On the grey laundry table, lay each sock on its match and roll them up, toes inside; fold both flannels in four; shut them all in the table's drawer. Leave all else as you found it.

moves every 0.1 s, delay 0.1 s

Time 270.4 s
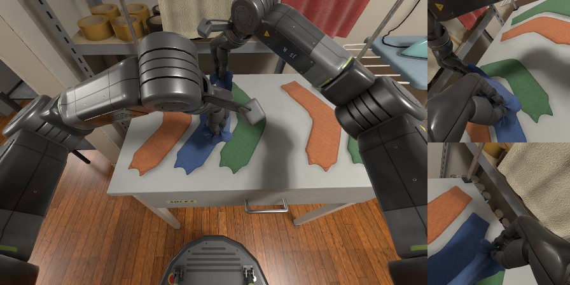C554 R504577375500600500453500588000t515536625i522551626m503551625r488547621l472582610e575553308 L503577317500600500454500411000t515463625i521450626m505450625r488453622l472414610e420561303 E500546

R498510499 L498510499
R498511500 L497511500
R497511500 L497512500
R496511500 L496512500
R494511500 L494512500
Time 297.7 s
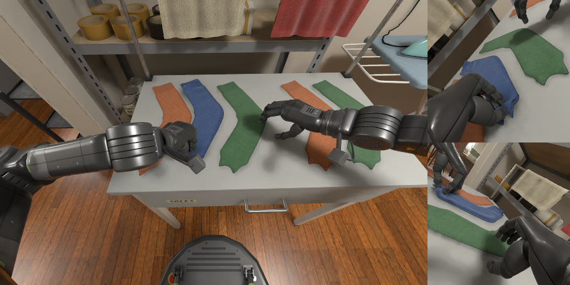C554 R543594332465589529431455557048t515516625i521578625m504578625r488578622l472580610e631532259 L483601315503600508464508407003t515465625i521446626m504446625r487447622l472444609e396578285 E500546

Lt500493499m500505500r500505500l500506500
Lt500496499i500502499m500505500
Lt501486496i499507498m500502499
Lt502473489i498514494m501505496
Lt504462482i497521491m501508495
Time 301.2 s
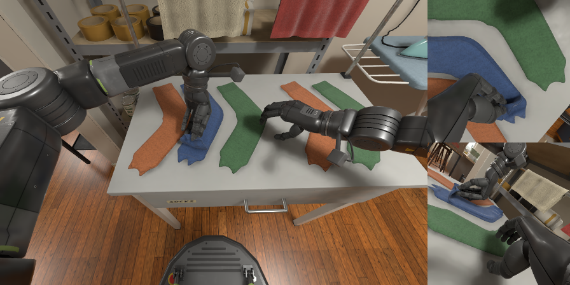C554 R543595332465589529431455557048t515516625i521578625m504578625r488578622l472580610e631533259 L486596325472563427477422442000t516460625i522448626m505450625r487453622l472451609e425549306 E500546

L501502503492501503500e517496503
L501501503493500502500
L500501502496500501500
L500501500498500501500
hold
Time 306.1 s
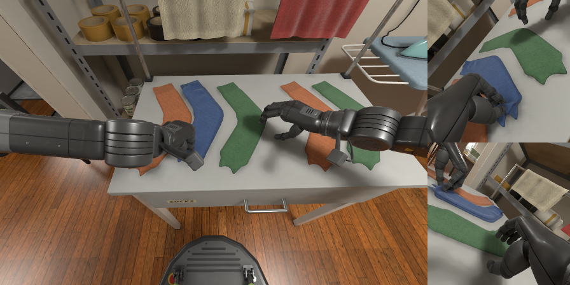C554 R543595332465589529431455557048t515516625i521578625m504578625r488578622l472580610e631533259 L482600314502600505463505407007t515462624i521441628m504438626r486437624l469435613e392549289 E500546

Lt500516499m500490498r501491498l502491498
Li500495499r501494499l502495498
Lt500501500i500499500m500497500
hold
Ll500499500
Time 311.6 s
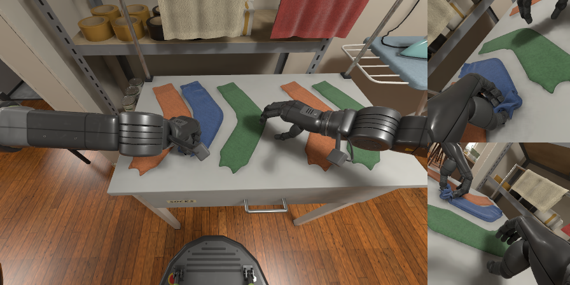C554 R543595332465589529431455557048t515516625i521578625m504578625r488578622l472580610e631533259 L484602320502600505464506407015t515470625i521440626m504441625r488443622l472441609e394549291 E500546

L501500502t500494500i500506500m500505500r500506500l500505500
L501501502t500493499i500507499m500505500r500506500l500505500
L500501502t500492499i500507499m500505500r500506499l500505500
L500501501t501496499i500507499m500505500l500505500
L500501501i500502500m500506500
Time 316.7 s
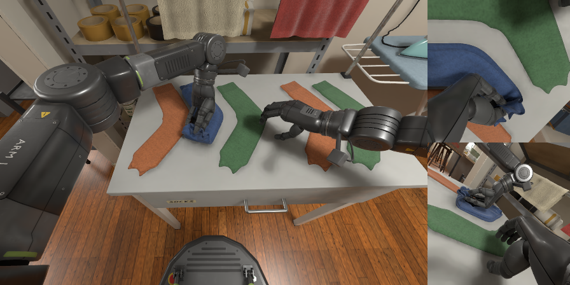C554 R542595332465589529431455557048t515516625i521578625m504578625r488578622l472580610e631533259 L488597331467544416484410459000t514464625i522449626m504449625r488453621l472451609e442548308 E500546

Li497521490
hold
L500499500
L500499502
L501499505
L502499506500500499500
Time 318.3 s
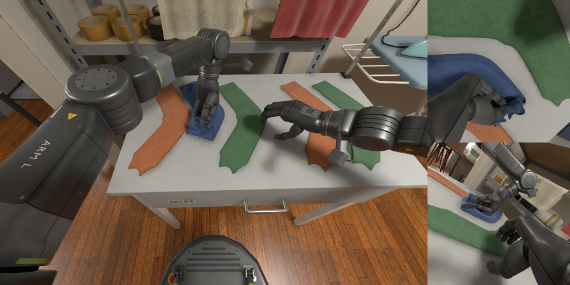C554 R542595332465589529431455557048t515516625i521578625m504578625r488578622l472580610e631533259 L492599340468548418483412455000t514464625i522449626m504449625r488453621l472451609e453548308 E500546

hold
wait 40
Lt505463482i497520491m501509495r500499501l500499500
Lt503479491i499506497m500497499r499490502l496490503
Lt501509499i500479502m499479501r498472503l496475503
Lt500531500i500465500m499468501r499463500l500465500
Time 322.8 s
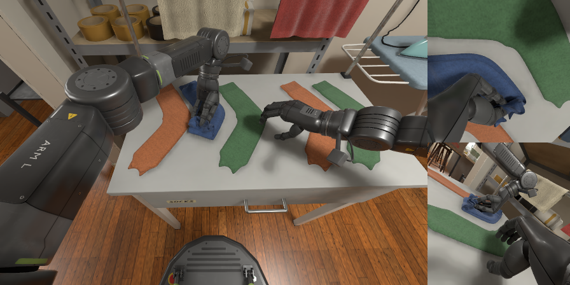C554 R542595332465589529431455557048t515516625i521578625m504578625r488578622l472580610e631533259 L492599341469549419482413454000t514463625i522448626m505449625r487450622l471448610e453548308 E500546

Lt500535500i499466499m500469501r501474499
Lt500524499i499477497m500470500r502479498l502486497
Lt500507499i499479497m500472500r502481498l503492498
Li499479497m500467499r501478497
Li499478497m500464498r501477497
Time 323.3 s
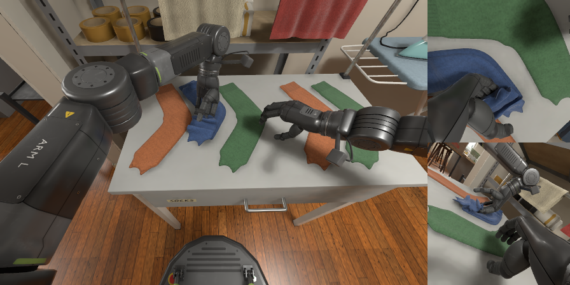C554 R543595333465589529431454557048t515516625i521578625m504578625r488578622l472580610e631533261 L492597342469551420482414452055t515496624i521422625m504430623r488423622l471413610e453547310 E500546

Li500478497m500463497r500478497
R499501503 L499502503500500500500t500494500i500484499m500469499r499485498l500505501
L499503503m500470499
Lt500496500i501489500m500472499r499491500
Li501493500m500477499r499497501l500501500
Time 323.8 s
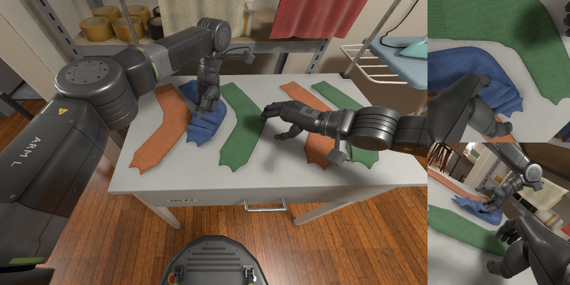C554 R543595333465589529431455557048t515516625i521578625m504578625r488578622l472580610e631533261 L492594342469554422482416449063t515491624i520411624m504415623r488407620l473414609e452545309 E500546

Li501494500r499499501
L498507499i501496500m500478499r499501501
Li501497500m500480500r499502501
L498505499i501498500r499504501
Li501499501m499481500r499505501
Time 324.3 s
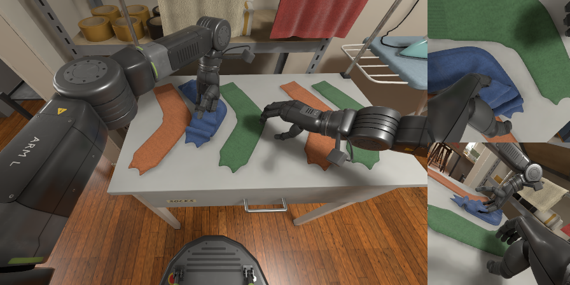C554 R542595332465589529431454557048t515516625i521578625m504578625r488578622l472580610e631533260 L492594342469553421482415450063t515490624i521411625m505413625r487409621l473415610e452545309 E500546

L498504498i501500501m499482500r500505500
L498503498i500502501m499484500r501504500
L498502498i500503500m499485499r501503500
L498502498i500503500m499487499
L498501497i500503500m499488499
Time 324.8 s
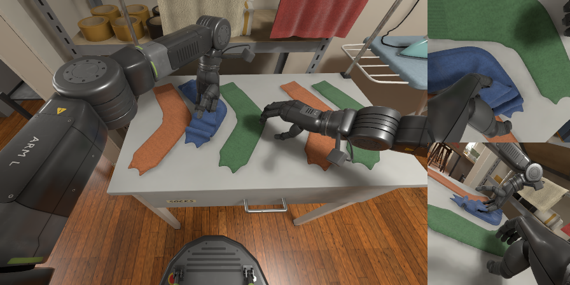C554 R542595332465589529431454557048t515516625i521578625m504578625r488578622l472580610e631533259 L492593341469553421482415450063t515490624i521413626m504411627r488415622l473415610e452545309 E500546

L499501497i500503500m499489499
Lm499491499
Lm499493499
Lm499495499
Lt500495500i500505500m500501500r500505500l500504500
L498503499m500504500
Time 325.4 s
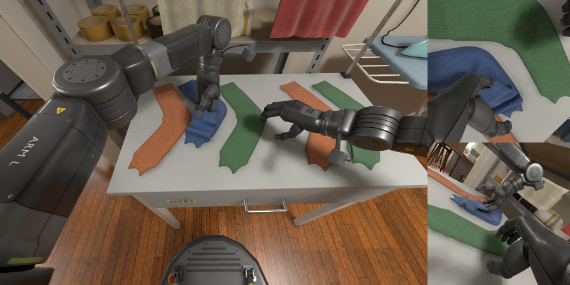C554 R542595332465589529431454557048t515516625i521578625m504578625r488578622l472580610e631533259 L492593341469552421482415451061t515490624i521417626m504411626r488416622l473415610e452545308 E500546

L498503499t500495500i500505500m500505500r500505500l500503500
L499503499t500496500i500505500m500505500r500505500l500503500
L499503499t500496500i500506500m500505500r500505500l500503500
Li500506500m500505500r500505500l500503500
L499502499t500496500i500506500m500505500r500505500l500503500
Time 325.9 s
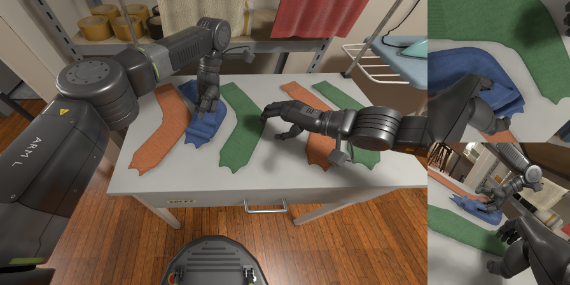C554 R542595332465589529431455557048t515516625i521578625m504578625r488578622l472580610e631533259 L492594341469552420482414452043t515482624i521426626m504422625r488425622l473421610e452545308 E500546

L500502500t500496500i500506500m500505500r500506500l500503500
L500502500t500496500i500506500m500505500r500506500l500503500
L500501500t500496500i500506500m500505500r500506500l500503500
L499501500t500496500i500506500m500505500r500506500l500503500
L499501500t500496500i500507500m500505500r500506500l500504500
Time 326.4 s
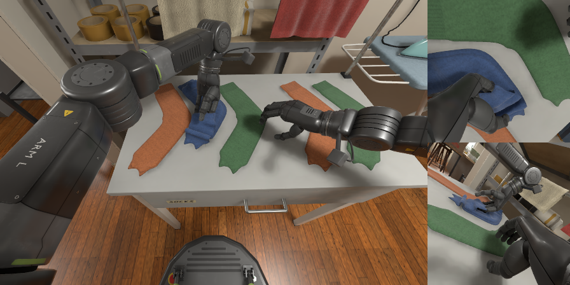C554 R542595332465589529431455557048t515516625i521578625m504578625r488578622l472580610e631533259 L492595342469551420482414452029t515477624i521436626m504431625r488434622l473426610e454546308 E500546

L499502500t500496500i500507500m500505500r500506500l500504500
Lt500495500i500507499m500505500r500506500l500504500
L500502500t500495500i500507499m500505500r500506500l500505500
Lt500495500i500506500m500505500r500506500l500505500
L499502500t500495500i500505500m500505500r500506499l500506500
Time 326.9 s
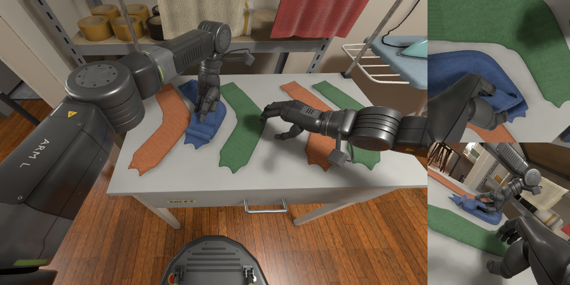C554 R542595332465589529431455557048t515516625i521578625m504578625r488578622l472580610e631533259 L493597342469551420482414452012t515470624i521446625m504439625r488444622l472433610e455547308 E500546

L499501500t500495500i500506499m500505500r500506499l500506500
L499502500t500495500m500505500r500505500l500506500
Lt500495500m500505500r500504500l500506500
L499501499t500494500m500505500l500506500
L500501500t500493499m500505500l500506500
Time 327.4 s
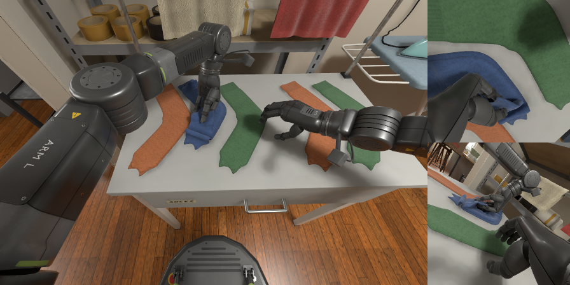C554 R542595332465589529431455557048t515516625i521578625m504578625r488578622l472580610e631533259 L493598343469551420482414452001t515465625i522451625m504447625r488452622l472442610e456547308 E500546

L500502500t500492499m500505500l501506499
Lt500490497i499506498m500502499l501506499
L499501499t502477491i498513494m500504497
Lt504465483i497520490m501508495l500502500
Lt505462480i496522489m501509495
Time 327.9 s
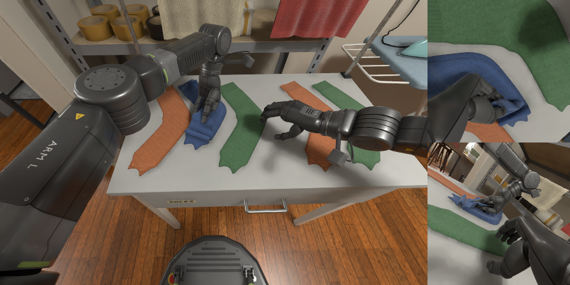C554 R542595332465589529431455557048t515516625i521578625m504578625r488578622l472580610e631533259 L493599343469551420482414452000t515461625i523449626m504451625r488453621l473451609e457548307 E500546

hold
hold
hold
Lt505465481
hold
L498498498
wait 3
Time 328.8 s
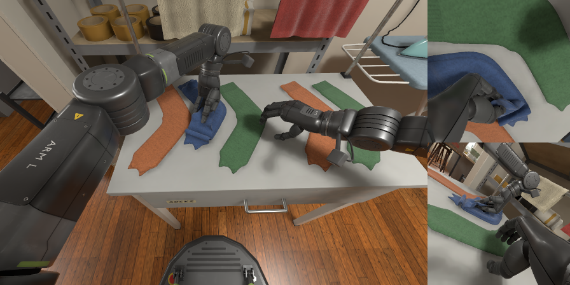C554 R542595332465589529431455557048t515516625i521578625m504578625r488578622l472580610e631533259 L493598343469551420482414452000t515459624i522449626m503451625r488453621l472451609e457548307 E500546

L499497497502500499500
L498495495505500497500
L496492494508500496500
L495491493510500496500
L496490493511500495500
L496490492511500495500e467489498
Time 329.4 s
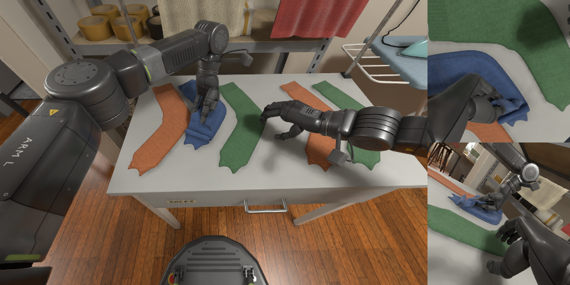C554 R542595332465589529431455557048t515516625i521578625m504578625r488578622l472580610e631533259 L492597342471559425479420444000t515459624i522449626m503451625r488453621l472451609e446546308 E500546

L496490492512500495500
L495491491512500495500
L495493491513500494500
L495494491513500493500
L495495491514500493500
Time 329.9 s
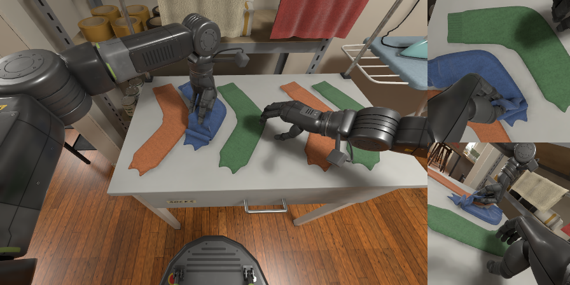C554 R543595332465589529431454557048t515516625i521578625m504578625r488578622l472580610e631533259 L491594339476575439473434430000t515459624i522449626m503451625r488453621l472451609e430542307 E500546

L494496490515500493500
L494497490515499494500
L495497490515499494500
L495498490515500494500e475497490
L495498490516500493500
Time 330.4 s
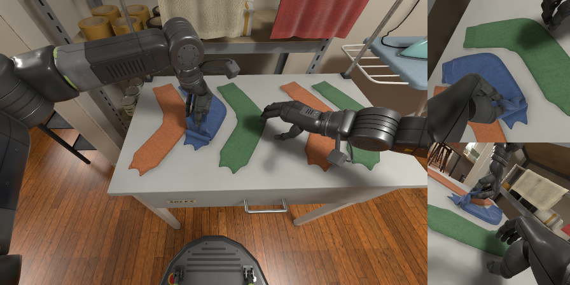C554 R543595332465589529431455557048t515516625i521578625m504578625r488578622l472580610e631533259 L489593335485590459468457416000t515459624i522448626m503451624r488453621l472451609e415541303 E500546

L495499489516500493500
L495499490515500494500
L495499490515500494500
L495499491515500494500
L495500491515500494500
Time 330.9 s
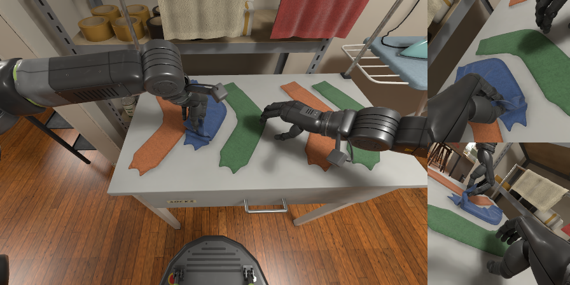C554 R543595332465589529431455557048t515516625i521578625m504578625r488578622l472580610e631533259 L487593332494599485464484408000t515459624i522448626m503451624r488453621l472451609e404541297 E500546

L495501491514500494500
L496502492514500494500
L496503492513500495500
L497504493512500495500e489509492
L497504493512500495500
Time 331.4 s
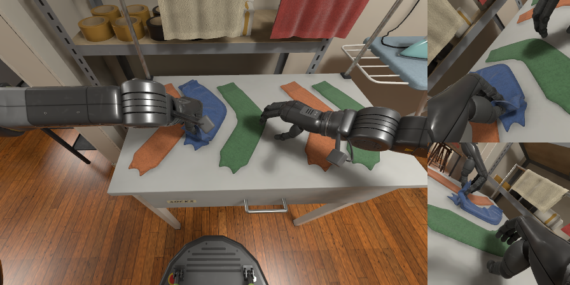C554 R543595332465589529431455557048t515516625i521578625m504578625r488578622l472580610e631533259 L486594329504600508464509407000t515459624i522448626m503451624r488453621l472451609e396546292 E500546

L497503493511500495500
L497503494510500496500
L497504495509500497500
L497504496508500497500
hold
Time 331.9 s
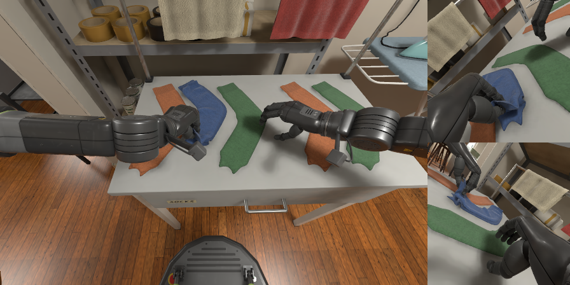C554 R543595332465589529431455557048t515516625i521578625m504578625r488578622l472580610e631534259 L485596327511596526465528411000t515459624i522449626m503451624r488453621l472451609e392551289 E500546

L499500498502500499500
hold
hold
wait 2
L500499500
hold
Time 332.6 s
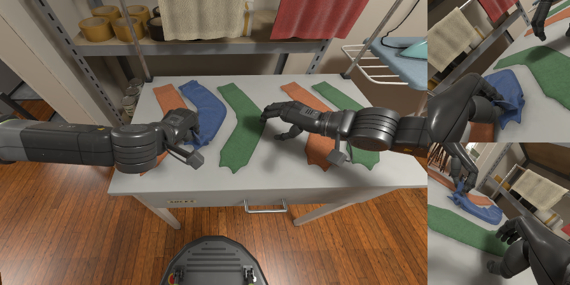C554 R543595332465589529431455557048t515516625i521578625m504578625r488578622l472580610e631534259 L485597327512595530466532412000t515459624i522449626m503451624r488453621l472451609e391553288 E500546

hold
hold
L499498498499500500500t505466482m501508496
L499498497497500501500t503479490i498512495m501499499r499492502l498493502
L499498497495500502500t501506499i500490500m500485501r499480502l498478502
L499498497495500502500t500526501i500475500m500475502r500469501l500471500
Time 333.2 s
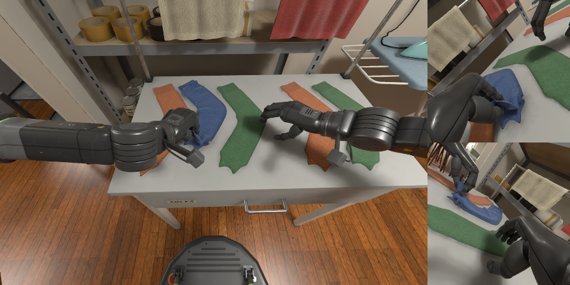C554 R543595332465589529431455557048t515516625i521578625m504578625r488578622l472580610e631534259 L485596327511595528465530411000t514458624i521448626m503449624r487448623l471447610e391553288 E500546

L499498497495500502500t501530501i499475499m501474500r501480499
L498498497495500502500t500522500i499482499m501484500
L498498497495500502500t500508499i500493499r500495499l501495499
L498498497496500502500t500501500m500498500
L499498497496500502500
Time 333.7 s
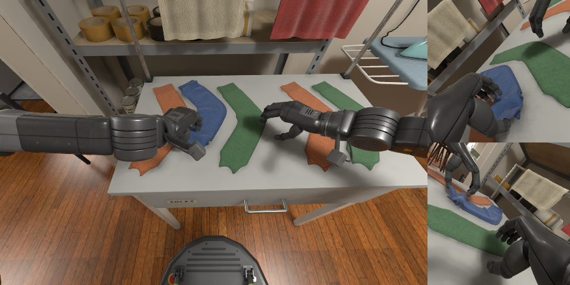C554 R543595332465589529431455557048t515516625i521578625m504578625r488578622l472580610e631534259 L485596325508598519465521409050t515487624i521421625m504421625r487422622l472419609e392550289 E500546

L499498497495500502500
L499498497495500502500
L498498497495500502500e502492502
L498498497495500502500
L498498497495500502500
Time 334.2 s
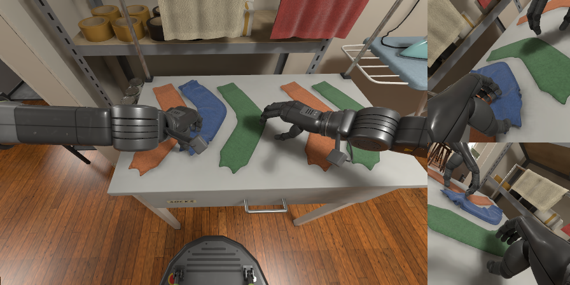C554 R543595332465589529431455557048t515516625i521578625m504578625r488578622l472580610e631533259 L484595324505599511464512408051t515486625i521421625m504421625r487420622l472419609e393547290 E500546

L499498497495500502500
L499498497495500501500
L499498497496500501500
L498498497496500502500
hold
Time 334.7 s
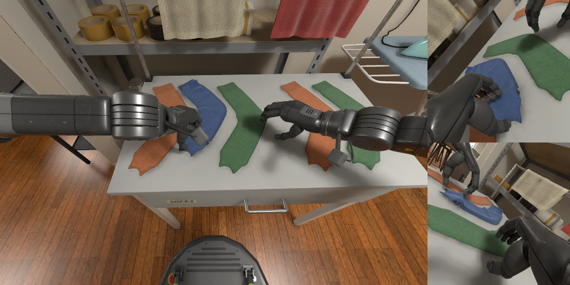C554 R543595332465589529431455557048t515516625i521578625m504578625r488578622l472580610e631533259 L484595322502600503464504407051t515486625i521421625m504421625r487420622l472419609e394545290 E500546

hold
hold
L499500496498500500500
L499500494497500501500
L499500492495500502500
L499499492494500503500
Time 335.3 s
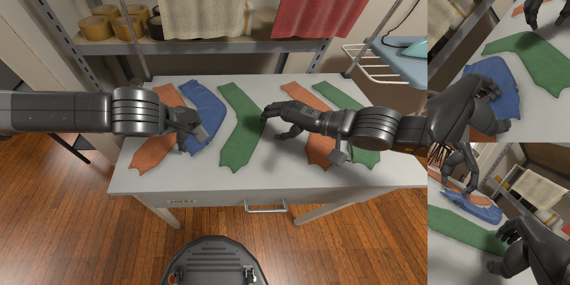C554 R543595332465589529431455557048t515516625i521578625m504578625r488578622l472580610e631533259 L483595321501600499464500407051t515486625i521421625m504421625r487420622l472419609e394544291 E500546

L498500491493500503500
L498501490493500503500
L497502490493500502500
L497502491494500502500
L497505492496500502500
